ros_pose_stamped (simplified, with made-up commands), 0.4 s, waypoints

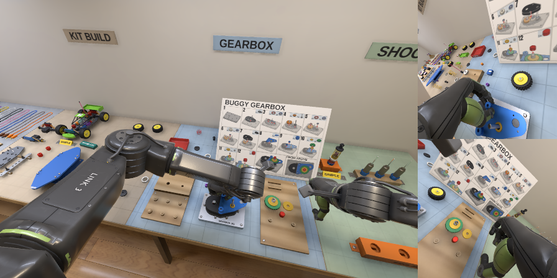R 458 -233 112, -1 -1 -100, 100 -1 -1, 28, tips 16 17 107, 16 77 107, 6 43 74, -10 40 66, -21 39 59. L 467 37 63, 0 -2 -100, -65 -76 2, 9, tips 15 -35 123, 24 -57 124, 6 -60 125, -10 -40 60, -21 -40 55. Base. Camera 106 15 628, 74 16 -65, 21 -98 0
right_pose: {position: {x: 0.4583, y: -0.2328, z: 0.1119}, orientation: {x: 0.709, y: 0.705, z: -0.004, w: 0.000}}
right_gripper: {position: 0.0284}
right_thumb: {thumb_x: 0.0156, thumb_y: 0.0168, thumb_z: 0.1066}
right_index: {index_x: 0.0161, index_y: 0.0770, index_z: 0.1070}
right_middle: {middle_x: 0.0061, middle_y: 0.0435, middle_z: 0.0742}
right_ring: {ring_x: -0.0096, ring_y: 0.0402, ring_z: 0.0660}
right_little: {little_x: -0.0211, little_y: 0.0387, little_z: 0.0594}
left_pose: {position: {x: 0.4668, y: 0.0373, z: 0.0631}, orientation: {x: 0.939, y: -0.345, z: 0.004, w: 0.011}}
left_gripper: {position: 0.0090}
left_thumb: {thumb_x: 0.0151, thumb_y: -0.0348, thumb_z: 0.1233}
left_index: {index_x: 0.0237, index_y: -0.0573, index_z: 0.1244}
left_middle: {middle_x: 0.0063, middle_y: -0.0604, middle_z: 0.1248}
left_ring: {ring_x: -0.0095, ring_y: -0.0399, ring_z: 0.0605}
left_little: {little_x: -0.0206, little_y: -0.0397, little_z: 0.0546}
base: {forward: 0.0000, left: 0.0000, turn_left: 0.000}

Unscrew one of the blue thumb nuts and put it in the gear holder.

right_pose: {position: {x: 0.4584, y: -0.2327, z: 0.1117}, orientation: {x: 0.709, y: 0.705, z: -0.004, w: 0.000}}
right_gripper: {position: 0.0282}
right_thumb: {thumb_x: 0.0153, thumb_y: 0.0169, thumb_z: 0.1064}
right_index: {index_x: 0.0164, index_y: 0.0767, index_z: 0.1066}
right_middle: {middle_x: 0.0061, middle_y: 0.0435, middle_z: 0.0743}
right_little: {little_x: -0.0209, little_y: 0.0386, little_z: 0.0593}
left_pose: {position: {x: 0.4669, y: 0.0374, z: 0.0610}, orientation: {x: 0.996, y: 0.094, z: 0.003, w: 0.009}}
left_gripper: {position: 0.0000}
left_thumb: {thumb_x: 0.0162, thumb_y: -0.0466, thumb_z: 0.1194}
left_index: {index_x: 0.0225, index_y: -0.0521, index_z: 0.1226}
left_middle: {middle_x: 0.0064, middle_y: -0.0541, middle_z: 0.1225}
left_ring: {ring_x: -0.0095, ring_y: -0.0410, ring_z: 0.0575}
left_little: {little_x: -0.0206, little_y: -0.0397, little_z: 0.0526}
